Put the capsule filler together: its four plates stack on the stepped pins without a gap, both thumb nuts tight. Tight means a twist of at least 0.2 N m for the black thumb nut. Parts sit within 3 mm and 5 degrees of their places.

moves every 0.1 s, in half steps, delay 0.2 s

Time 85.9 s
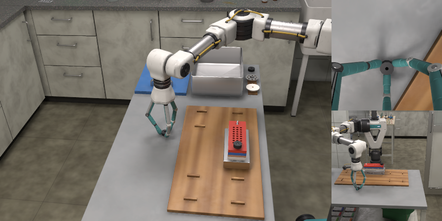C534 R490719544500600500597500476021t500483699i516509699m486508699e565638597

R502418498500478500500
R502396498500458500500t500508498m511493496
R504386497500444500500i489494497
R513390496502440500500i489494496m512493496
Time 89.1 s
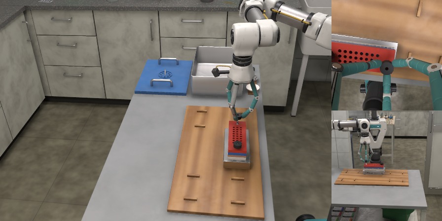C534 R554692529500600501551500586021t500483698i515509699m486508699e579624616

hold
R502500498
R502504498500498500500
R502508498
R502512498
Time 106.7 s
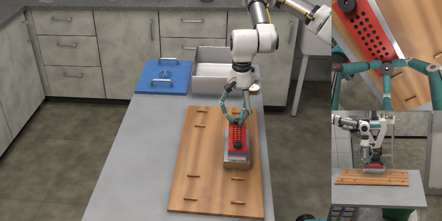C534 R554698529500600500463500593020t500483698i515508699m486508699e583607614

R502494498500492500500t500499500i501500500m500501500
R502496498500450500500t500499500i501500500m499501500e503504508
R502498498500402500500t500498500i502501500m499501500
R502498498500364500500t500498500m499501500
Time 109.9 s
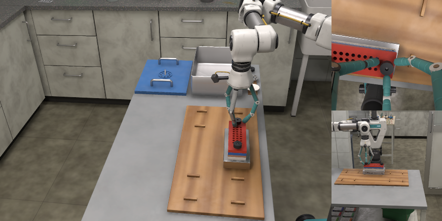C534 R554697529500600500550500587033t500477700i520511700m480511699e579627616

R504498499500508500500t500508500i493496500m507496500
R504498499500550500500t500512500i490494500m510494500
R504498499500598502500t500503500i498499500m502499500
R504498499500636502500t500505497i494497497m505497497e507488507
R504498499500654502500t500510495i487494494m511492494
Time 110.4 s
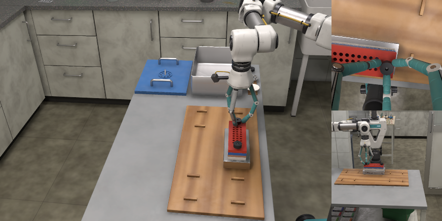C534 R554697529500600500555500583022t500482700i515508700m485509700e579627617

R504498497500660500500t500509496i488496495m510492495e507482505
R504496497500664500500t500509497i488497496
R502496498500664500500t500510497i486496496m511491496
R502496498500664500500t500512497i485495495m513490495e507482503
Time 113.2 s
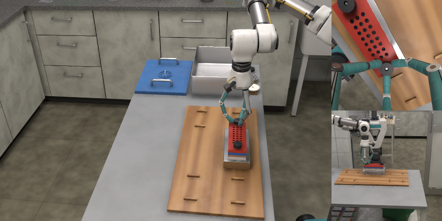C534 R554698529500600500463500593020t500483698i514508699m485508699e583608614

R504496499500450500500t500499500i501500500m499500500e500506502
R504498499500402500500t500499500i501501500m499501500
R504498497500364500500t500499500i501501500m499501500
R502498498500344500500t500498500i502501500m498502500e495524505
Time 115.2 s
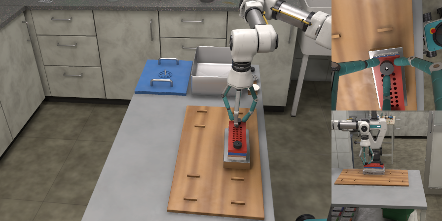C534 R554697529500600500577500436032t500477699i520511699m480511699e580621617

R502500498500336500500e499522506
R502498498500336502500
R502498498500336502500e501516506
R502496498500344502500
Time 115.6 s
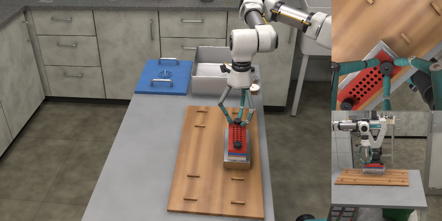C534 R554698529500600500598500520032t500477699i520511699m480511699e579624617

R504498499500384500500
hold
R502498498
R502496498500490500500
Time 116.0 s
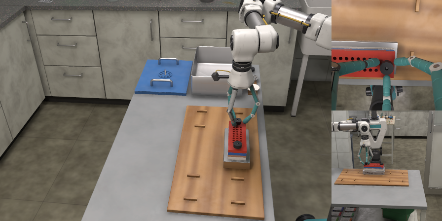C534 R554698529500600500556500583032t500477699i520511699m480511699e579627617

hold
R502498498
hold
Rt500501500i498499500m502499500
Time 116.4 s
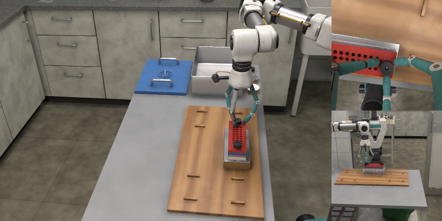C534 R554697529500600500549500587032t500477699i520511699m480511699e579627617

Rt500507500i493496500m507496500
R502498498500510500500t500511500i490494500m510494500
R502498498500550500500t500511500i491495500m510495500
R504498497500598500500t500501499i495497498m504498498e504490501
R504500499500634500500t500506496i488494494m510493494
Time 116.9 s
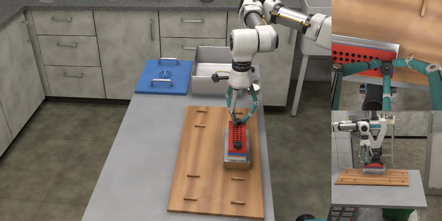C534 R554697529500600500552500585022t500483700i516509701m485509700e579627617

R502500500500654500500t500511495i481491491m516489492e507484503
R502498498500662500500t500512496
R502496498500664500500i482492493m515490494e507482503
R502496498502664500500
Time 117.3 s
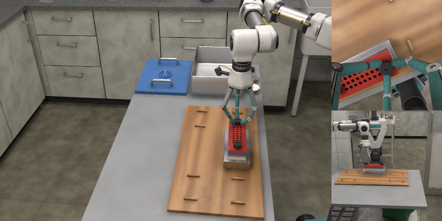C534 R554698529500600500595500532021t500483699i515507699m486508699e579626617

R502498498502664500500e504482501
R502498498500666500500
R502498498500666502500e506482501
R502496498500666500500
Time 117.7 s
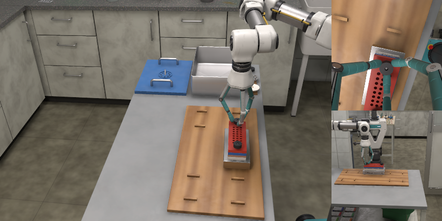C534 R554698529500600500584500446020t500483699i515508699m486508699e580623617

R502496498500664500500e504480501
R502498498500664500500
R502498500500664500500i482493494m514489494e509480503
R502498498500666500500
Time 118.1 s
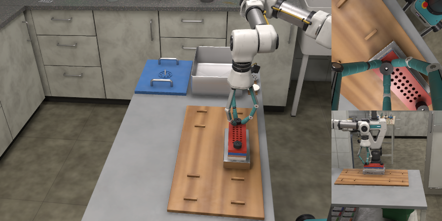C534 R554698529500600500511500401020t500483698i515508699m486509699e580620616

R502498500500666500500
R502498500500666500500e508478501
R502498500500664500500
R504496497500664500500
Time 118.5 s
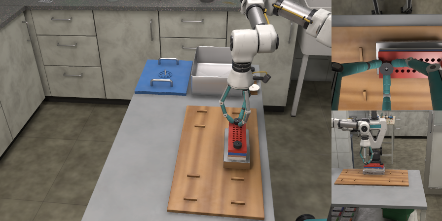C534 R554698529500600500429500430020t500483698i515509699m486508699e581617616

R504498499500664500500
R504498497500666500500e508478499
R504496497500666500500
R504496497500666500500i483491493
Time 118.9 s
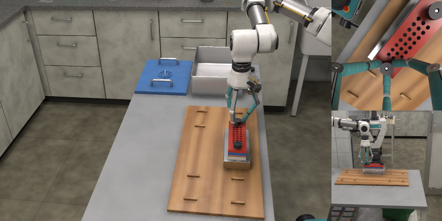C534 R554698529500600500401500511021t500483698i515509699m486508699e581613615

R504496497500656500500e508480499
R504496497500614500500
R504496497500566500500
hold
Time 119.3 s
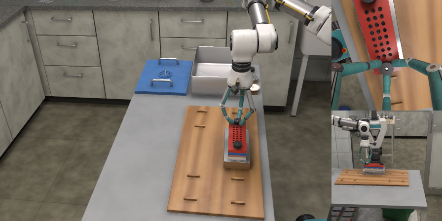C534 R554698529500600500445500584021t500483698i515508699m486508699e582609615

hold
hold
hold
hold
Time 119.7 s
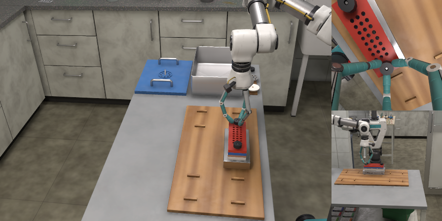C534 R554698529500600500462500593021t500483698i515508699m486508699e583608614

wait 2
Rt500508497i487494495m511492495
R504494497500492500500t500503499i495498499m504497499
R504496497500450500500t500499500i501500500m499500500
R502496498500402500500t500499500i501500500m499500500e499514506
R502498498500364502500t500498500i501500500m499501500
R502498498500346502500t500498500i502501500m499501500
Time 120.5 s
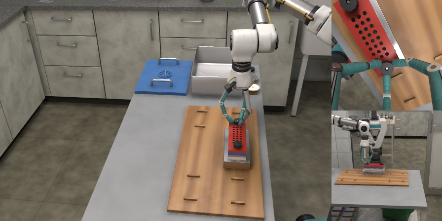C534 R554698529500600500457500590023t500483698i516510700m485509699e583608614

R502500498500340500500t500498500m498502500e495528509
R502498500500338500500t500499500
R502498500502336500500i501501500m498501500
R502498500500336500500t500498501i501501500e499520508
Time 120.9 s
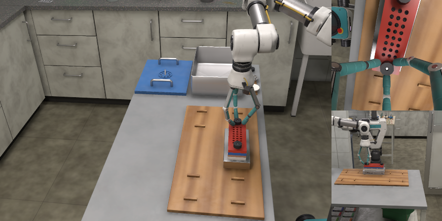C534 R554698529500600500406500534028t500480699i518510700m483510699e582612615

R502498498500334500500
R502498498500336500500
R502498498500336500500t500499500
R502498498500336500500e497524507
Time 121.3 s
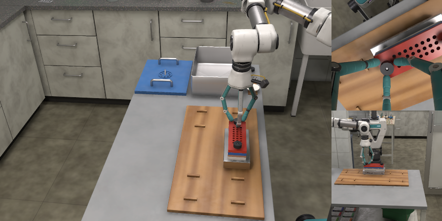C534 R554698529500600500414500448031t500478699i519511700m481511700e581615616

R502498498500334500500
R504498497500334500500e499520506
R502498498500334500500
R502498498500336502500e498520502
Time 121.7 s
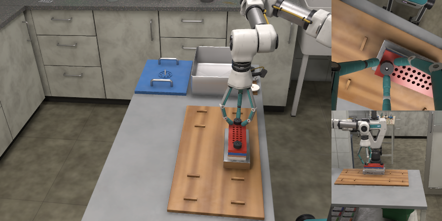C534 R554698529500600500487500401032t500477699i519511700m481511700e580619616

R502498498500336502500
R502498498500336502500e501514504
R504498497500334500500
R502498498500342500500
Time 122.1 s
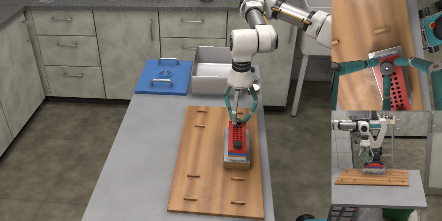C534 R554698529500600500569500428032t500477699i519511700m481511700e580622617

R502498498500384500500
hold
hold
hold
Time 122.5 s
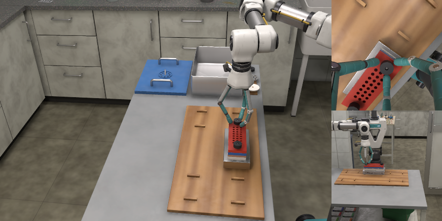C534 R554698529500600500600500503032t500477699i519511700m481511700e579624617

hold
hold
Rt500503500i497498500m503499500
Rt500505500i495497500m504498500
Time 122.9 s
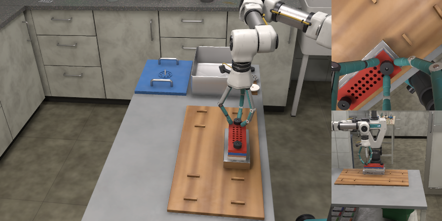C534 R554698529500600500599500515032t500477699i519511700m481511700e579625617

Rt500505500i495497500m504497500
R504498497500508500500t500505500i495497500m504497500
R504498497500550500500t500505500i499500500m501500500e505492505
R502498498502598500500t500507497i489494496m510494496
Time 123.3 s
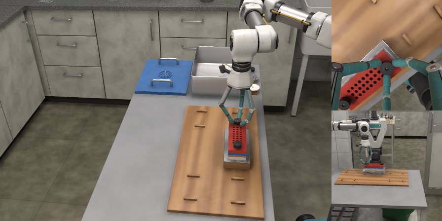C534 R554698529500600500599500515024t500482700i516509700m484509700e579625617

R502498500502636500500t500515494i479489491m520488492
R502498498502654500500t500522491i471484486m528483487e505484503
R504496499500660502500t500521492
R504496499500662502500
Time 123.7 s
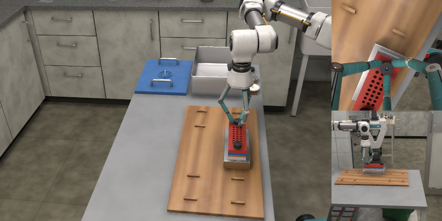C534 R554698529500600500594500465020t500484699i514508699m486509699e579623617

R504496499500664502500m526484488e507480505
R504496497500664500500m527485488
R504496497500666500500
R504496497500664500500e506482501
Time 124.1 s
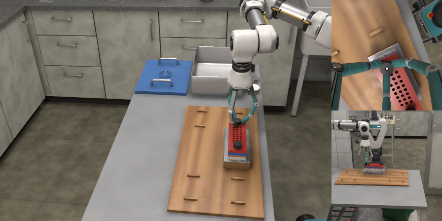C534 R554698529499600500533500405020t500484698i514508699m486508699e580621617

R504496497500654500500i471487487m525483488
R506496497500638500500i469488487m523481488
R505496495500620500500e507484503
R505496495500600500500i467490487m520479489
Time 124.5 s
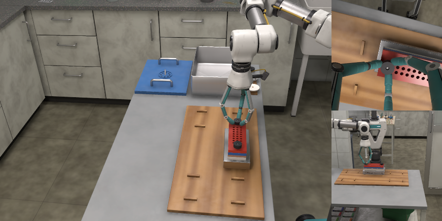C534 R553698529500600500449500414020t500484698i517506699m489511699e581617616

R505496495500576500500
R501496496500554500500i467493487m520476488
R500496498500540500500i468496487m520473487
R502496498500532500500i467498487m518471487
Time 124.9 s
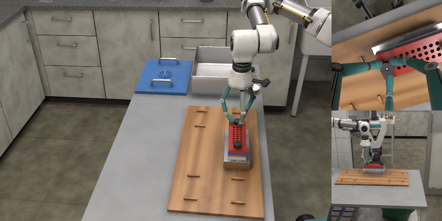C534 R554698529500600500413500451019t500485698i515502699m489513699e581615616

R502496498500530500500i466500488m517470488
R502496498500528500500i466502488m516469488
R502496500500528502500t501519493i466503488m516468487
R502496500500528502500t501519493i465504488m515466487
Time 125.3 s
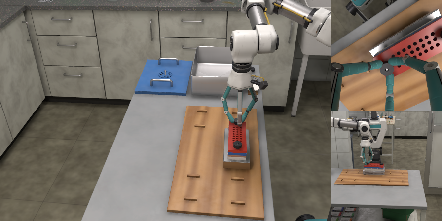C534 R554698529500600500406500467018t500485698i515501699m490514699e581615615

R502496500500530500500
R500496500500530500500
R502498498500500500500
hold
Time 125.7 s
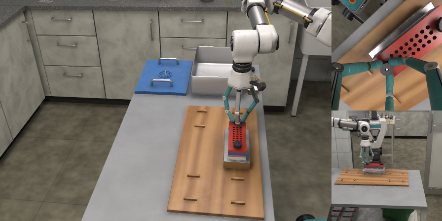C534 R554698529500600500402500482018t500485698i515502699m489513699e581614615

hold
hold
hold
R502496500t501517494i470498489m519474488
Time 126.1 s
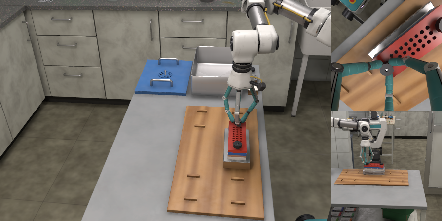C534 R554698529500600500402500479018t500485698i514502699m488513699e581615615

Rt500508498i487499496m509489496
R502494500t500499500i500501500m499500500
R502490500t500499500i500501500
R502474498t500498500i500502500m497499500
R504452497t500498500i500502500m498500500
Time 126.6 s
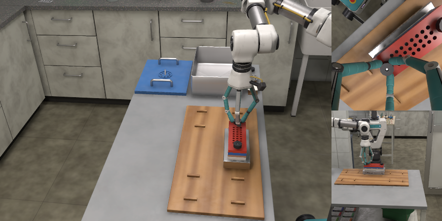C534 R554698529500600500402500479022t500483698i517502699m488515699e581615616

R512416498t500497500i502502500m497501500
R522388498t500490500i509508500m491503500e527446503
R534374498t500484501i513512500m486504500e533438504
R544378496t500486501i511511500m486504500e535438504
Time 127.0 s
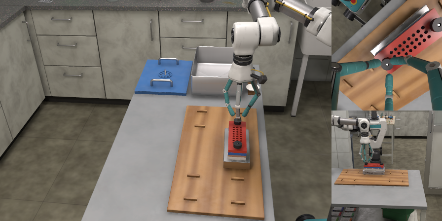C534 R555690529500600500402500480028t500480698i518505699m484515699e582612616

R546400496m491502500
R540426497
R526456497i501501500
hold
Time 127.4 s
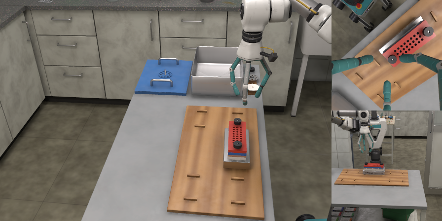C534 R560672529499600500402499480059t500464699i531517699m469519699e587602616

hold
hold
hold
hold
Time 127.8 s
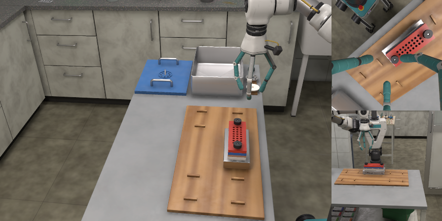C534 R563668529500600500402500480060t500464699i532518699m469519699e589600616

hold
hold
hold
hold
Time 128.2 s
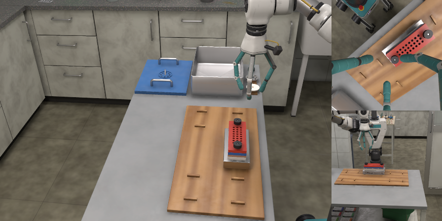C534 R563668529500600500402500480060t500464699i532518699m469519699e589600616

hold
hold
